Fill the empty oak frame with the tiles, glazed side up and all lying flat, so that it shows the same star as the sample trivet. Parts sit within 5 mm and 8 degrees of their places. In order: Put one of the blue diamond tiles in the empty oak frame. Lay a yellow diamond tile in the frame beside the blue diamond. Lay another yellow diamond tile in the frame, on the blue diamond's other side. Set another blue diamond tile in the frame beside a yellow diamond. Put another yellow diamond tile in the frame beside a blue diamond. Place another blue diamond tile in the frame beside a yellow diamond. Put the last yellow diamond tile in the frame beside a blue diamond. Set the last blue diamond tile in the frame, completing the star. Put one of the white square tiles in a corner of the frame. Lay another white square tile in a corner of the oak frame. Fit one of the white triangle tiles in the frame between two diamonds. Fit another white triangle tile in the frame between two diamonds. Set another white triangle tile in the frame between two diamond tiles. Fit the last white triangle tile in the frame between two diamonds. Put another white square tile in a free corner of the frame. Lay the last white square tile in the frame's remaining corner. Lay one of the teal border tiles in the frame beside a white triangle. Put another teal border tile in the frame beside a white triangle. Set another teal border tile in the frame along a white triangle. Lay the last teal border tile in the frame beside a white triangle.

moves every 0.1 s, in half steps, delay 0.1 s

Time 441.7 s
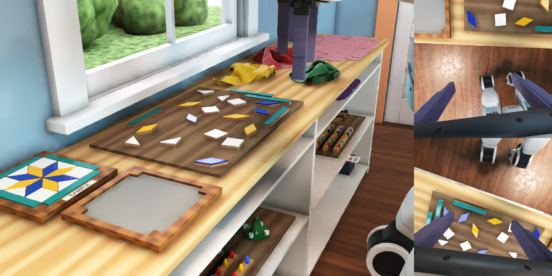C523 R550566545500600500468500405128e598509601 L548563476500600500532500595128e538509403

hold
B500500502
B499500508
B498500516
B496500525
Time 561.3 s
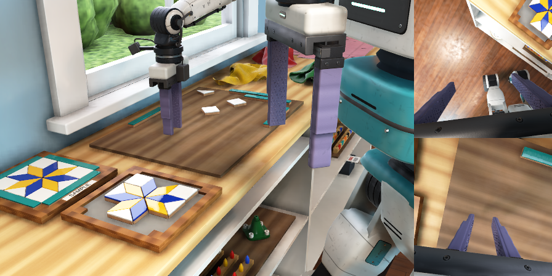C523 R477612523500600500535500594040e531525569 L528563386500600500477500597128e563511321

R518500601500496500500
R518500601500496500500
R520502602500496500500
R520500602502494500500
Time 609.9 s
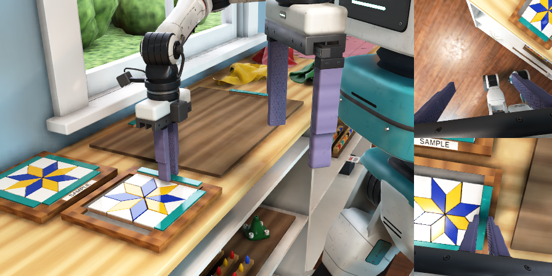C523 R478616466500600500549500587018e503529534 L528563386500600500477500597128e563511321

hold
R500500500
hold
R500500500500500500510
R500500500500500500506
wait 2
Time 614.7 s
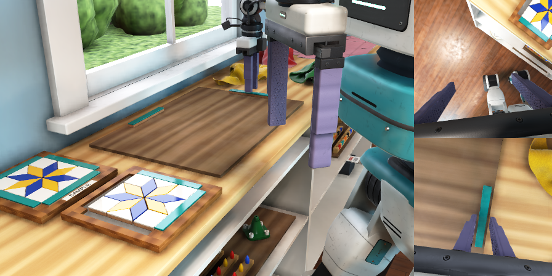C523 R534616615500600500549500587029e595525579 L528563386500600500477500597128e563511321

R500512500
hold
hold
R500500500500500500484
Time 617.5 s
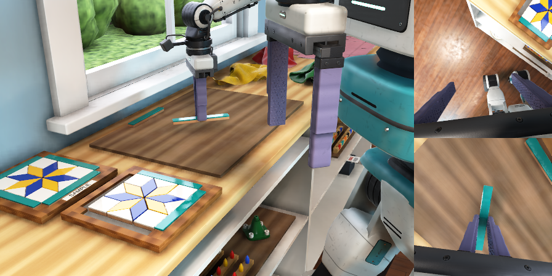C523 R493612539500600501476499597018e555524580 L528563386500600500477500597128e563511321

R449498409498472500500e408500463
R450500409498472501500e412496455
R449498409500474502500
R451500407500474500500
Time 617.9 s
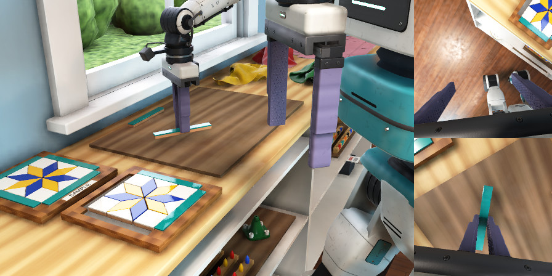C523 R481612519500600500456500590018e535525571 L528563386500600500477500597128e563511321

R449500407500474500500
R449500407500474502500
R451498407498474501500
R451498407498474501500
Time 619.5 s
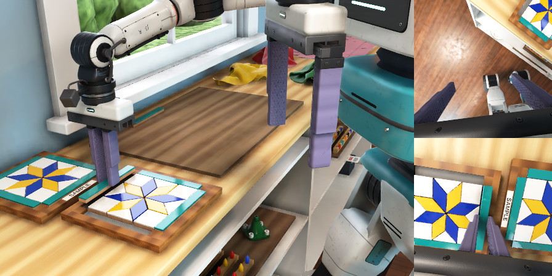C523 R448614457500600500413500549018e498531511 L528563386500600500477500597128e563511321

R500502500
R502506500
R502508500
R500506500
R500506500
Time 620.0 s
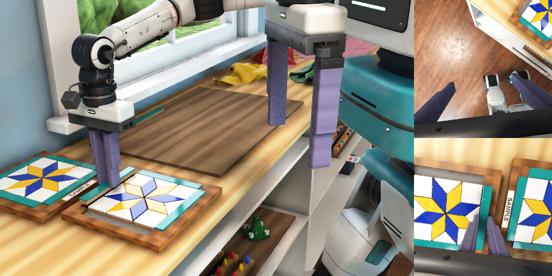C523 R448615457500600500413500549018e498532511 L528563386500600500477500597128e563511321

R502506499
R502504499
R500504500
hold
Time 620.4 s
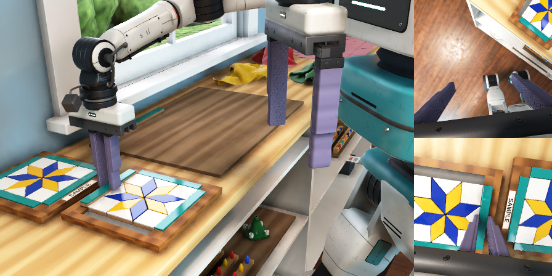C523 R448616457500600500413500549018e498532511 L528563386500600500477500597128e563511321

hold
hold
R502500500500500500510
R502500500500500500506
R500500500
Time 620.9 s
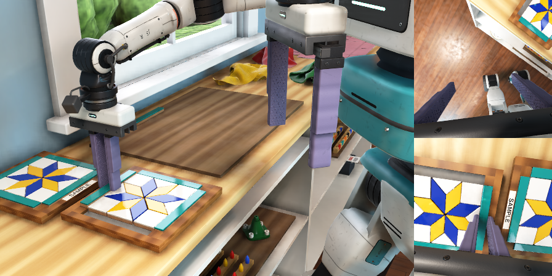C523 R449617457500600500413500549019e498532511 L528563386500600500477500597128e563511321

hold
hold
hold
R500498500
R500492500
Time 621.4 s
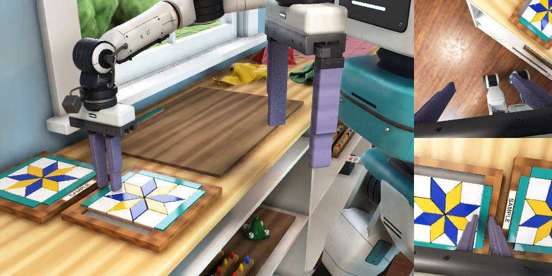C523 R448617457500600500413500549024e498532511 L528563386500600500477500597128e563511321

R500482508500496500476
R502474525500490500500
R501476546500482500500
R503488563500474500500e510484558
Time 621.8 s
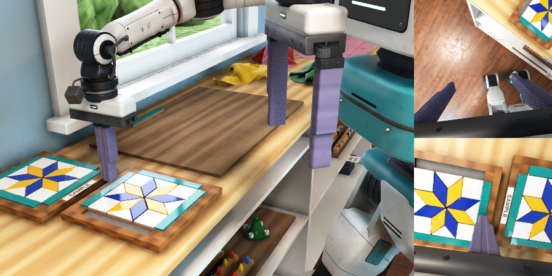C523 R449612461500600500410499544000e498530514 L528563386500600500477500597128e563511321

R504496575500468500500e515486565
R504500581500466498500
R503502585500464498500
R505500586500464498500
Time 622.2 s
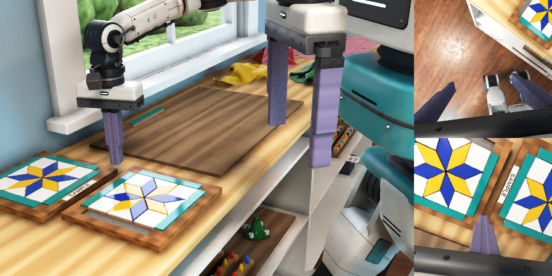C523 R449612478500600500402500521000e501528528 L528563386500600500477500597128e563510321

R505498586500464500500
R503500585500464500500
R503500585500464500500
R505500586500464498500
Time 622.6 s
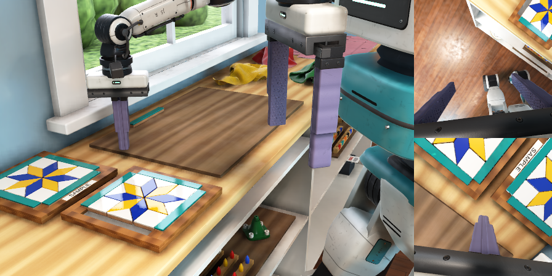C523 R450612497499600500400499493000e507527542 L528563386500600500477500597128e563510321

R505500586500464498500
R505500586500464500500
R506500584500464500500
R508500582500464500500
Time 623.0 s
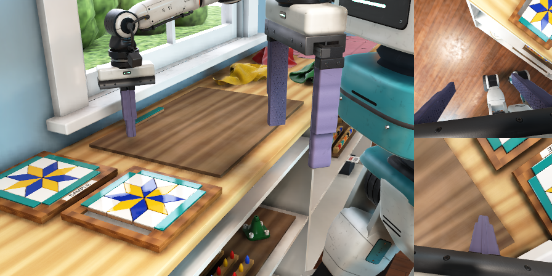C523 R452611516500600500406499466000e514527552 L528563386500600500477500597128e563510321

R510500583502464500500
R513500581502464500500
R513500580500464500500
R513502581500464498500
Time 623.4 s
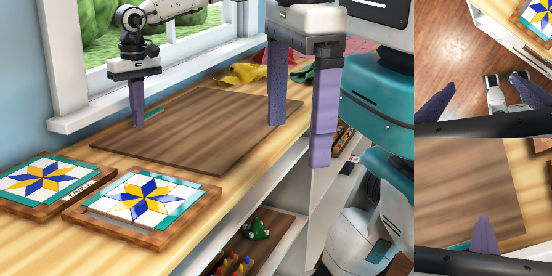C523 R454611534500600500419499442000e521527561 L528563386500600500477500597128e563510321

R508502582502462499500
R503500585500462500500
R498502584500466500500
R492506581500470500500
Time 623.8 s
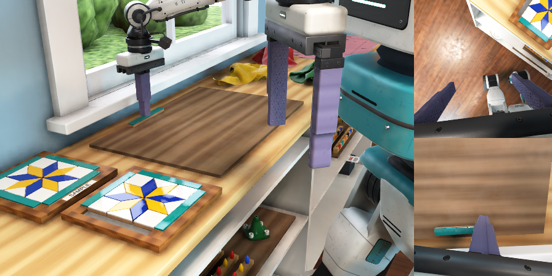C523 R455612553500600499438500422000e527527566 L528563386500600500477500597128e563510321

R490512564502474500500
R493518544502482500500
R498518524502490500500
R500510510
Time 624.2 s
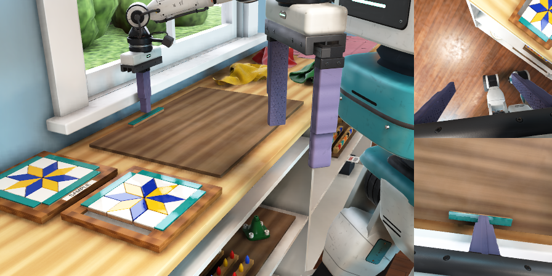C523 R454615565500600500451500413000e527528565 L528563386500600500477500597128e563510321

R500502502
R500500500500500500500
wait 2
R500506500
R500512502
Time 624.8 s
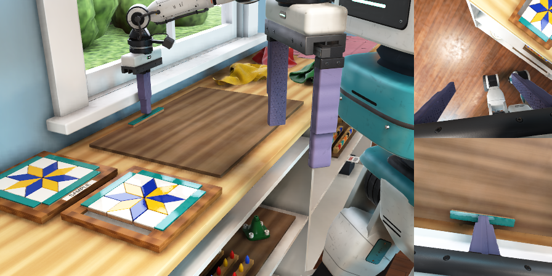C523 R454615565500600500452500412000e527529565 L528563386500600500477500597128e563510321

R500512502
R502508500
R507504496
R514504493
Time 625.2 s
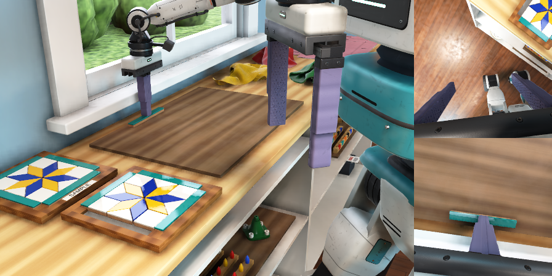C523 R454617566500600500452500412000e526529565 L528563386500600500477500597128e563510321

R516504492
R516504492
R516504494
R516504494
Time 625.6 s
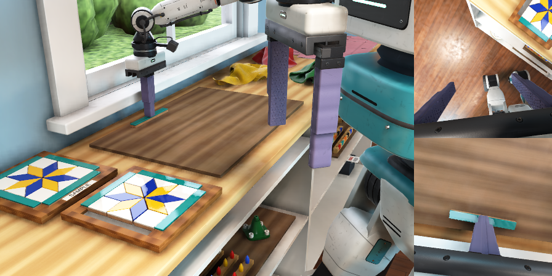C523 R457617564500600500452500412000e529529567 L528563386500600500477500597128e563510321

R516504492
R516504492
R516504492
R514502493
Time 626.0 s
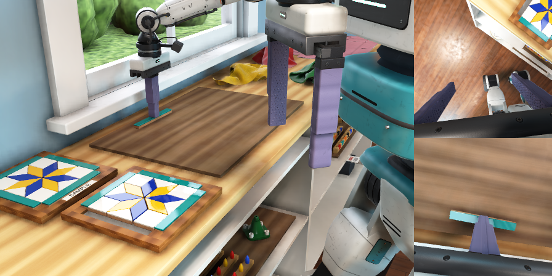C523 R460617562500600500452500412000e532528569 L528563386500600500477500597128e563510321

R509494496
R504486499
R500486500
hold
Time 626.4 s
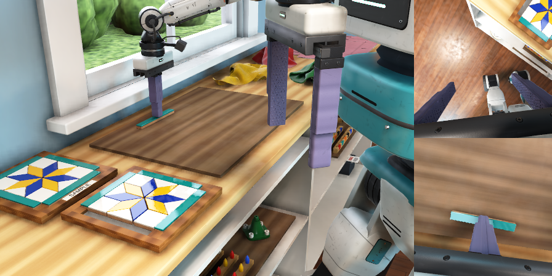C523 R462616561500600500452500412000e534527570 L528563386500600500477500597128e563510321

hold
hold
R498498500500508500529
R498496500500516500500
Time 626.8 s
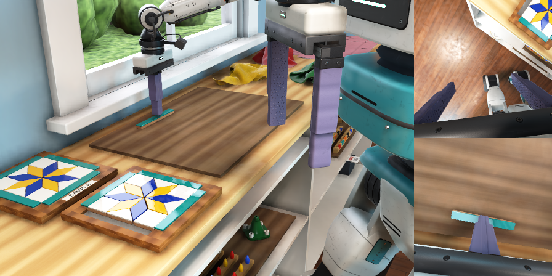C523 R462615561500600500452500413000e534527570 L528563386500600500477500597128e563510321

R498498500500522500500
R500500500500530500500
R500500500500534500500
R500500500500536500500
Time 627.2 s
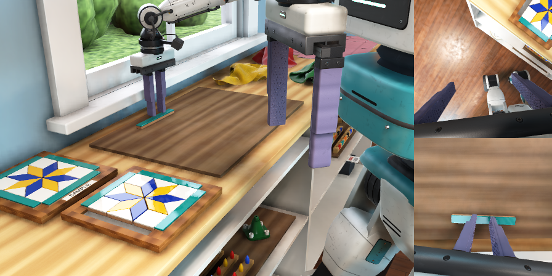C523 R462615561500600500435500424029e534527570 L528563386500600500477500597128e563510321

R500500500500538500500e498490501
R498500500500538500500
R498498500500536500500
R500500500500536500500
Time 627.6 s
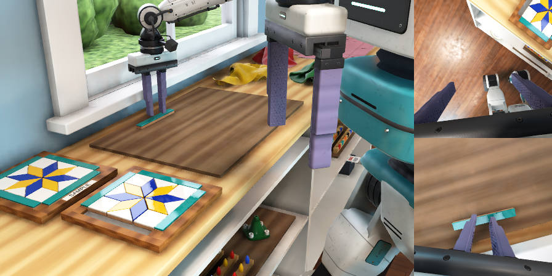C523 R462615561500600500417500445029e534526570 L528563386500600500477500597128e563511321

R500500502500536500500
R500500500500538500500
R500500500500538500500
R500500500500536500500
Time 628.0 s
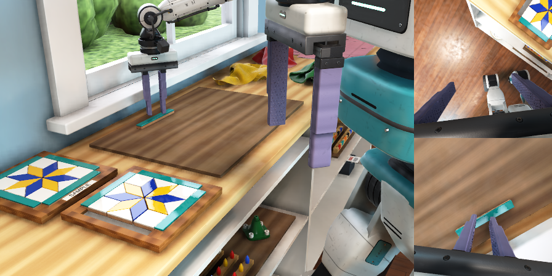C523 R462615561500600500404500471029e533526570 L528563386500600500477500597128e563511321

R502500500500536500500
R502500499500536500500
R502500499500538500500
R500500498500538500500
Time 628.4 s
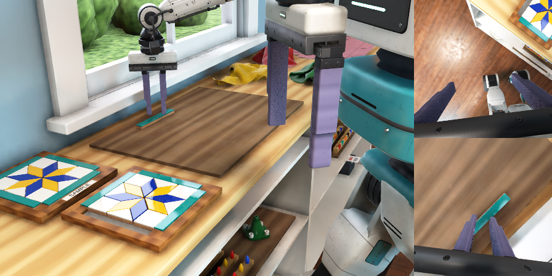C523 R462615561500600500400500498029e534526570 L528563386500600500477500597128e563511321

R500500500500536500500
R500500500500536500500
R500500500500538500500
R498500500500536500500
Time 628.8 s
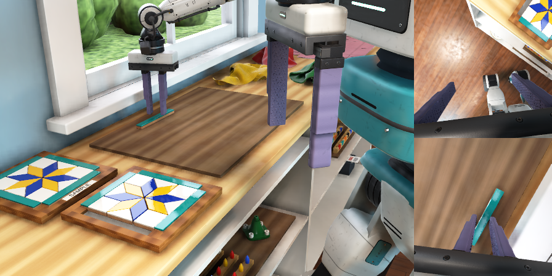C523 R462615561500600500404500527029e534527570 L528563386500600500477500597128e563511321

R496500501500534500500
R493500502500530500500
R495500503500520500500
R498500501500512500500
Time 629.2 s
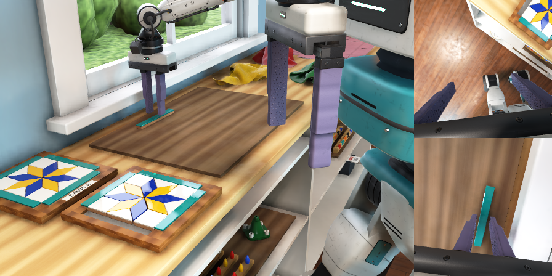C523 R461615562500600500413500550029e533527570 L528563386500600500477500597128e563511321

R498500500500506500500
hold
hold
hold
R502510500
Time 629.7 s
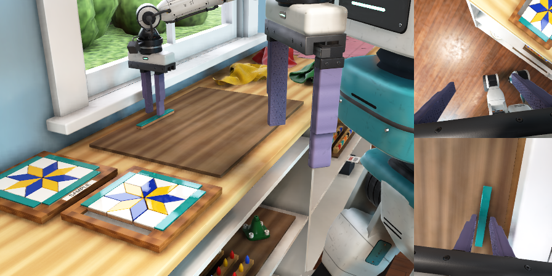C523 R461615562500600500415500553029e533527570 L528563386500600500477500597128e563511321

R502518500
R500516500
R498510500
R500506500
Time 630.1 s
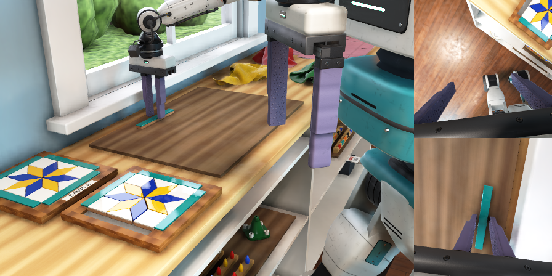C523 R461617562500600500415500553029e532528569 L528563386500600500477500597128e563511321

hold
hold
R500500500500500500484
hold
hold
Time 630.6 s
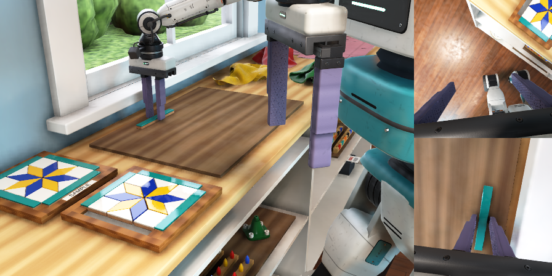C523 R461618562500600500415500553029e532528569 L528563386500600500477500597128e563511321

hold
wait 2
R500498500
R500486500
R499474498500502500500
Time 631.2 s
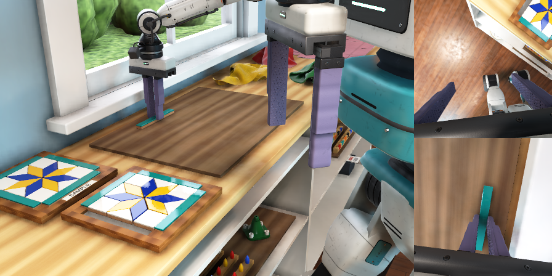C523 R461618562500600500415500553018e532528569 L528563386500600500477500597128e563511321

R499470481500508500500
R498474458500514500500
R499484432500522500500
R497494413500528500500
